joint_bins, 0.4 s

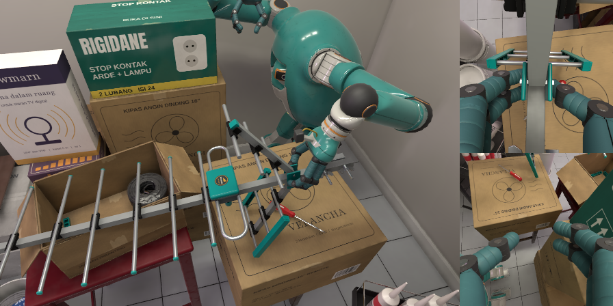R joints 116 32 -21 121 92 -98 122, 310 85 407, 21 70 -68, 98 -17 13, 39, tips 0 -29 145, 12 27 146, -12 27 147. L joints -43 85 91 90 -79 91 -104, 347 636 282, 47 2 -88, -8 -99 -6, 20, tips 0 19 144, 12 -19 146, -12 -18 146. Torso joints 416. Camera 611 1052 865, -16 -66 -73, -97 24 0

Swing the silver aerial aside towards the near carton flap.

128 128 128 128 128 128 128 79 128 128 128 128 128 128 128 128 128 134 140 112 76 136 125 74 10 128 128 128 128 128 128 128 128 128 128
